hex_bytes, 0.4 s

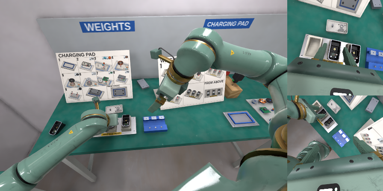R 52 308 307, -33 91 23, 41 -8 91, 110. L -167 501 343, -3 79 61, 100 -1 7, 52. Base. Head -29 44. Camera 576, 0 70 71, 100 0 0

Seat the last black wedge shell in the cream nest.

8008008008008008000008B14B56B77298D28CF874800800800800800
